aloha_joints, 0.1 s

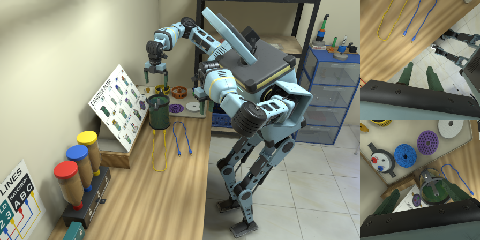R joints -19 127 49 105 -66 81 -7, 479 -327 233, 1 1 -100, -73 68 0, 110. L joints 132 32 -78 121 113 -99 10, 359 102 278, 0 -1 -100, -99 -14 0, 36. Torso joints 418. Base. Camera 837 1069 977, -28 -77 -57, -94 34 0
[2.308, 0.563, -1.369, 2.111, 1.974, -1.734, 0.180, 0.33, -0.334, 2.211, 0.853, 1.829, -1.148, 1.421, -0.120, 1.00, 0.418, 0.000, 0.000, 0.000]

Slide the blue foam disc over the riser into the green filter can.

[2.310, 0.562, -1.368, 2.110, 1.976, -1.736, 0.180, 0.33, -0.317, 2.104, 0.819, 1.816, -1.202, 1.463, -0.196, 1.00, 0.418, 0.000, 0.000, 0.000]
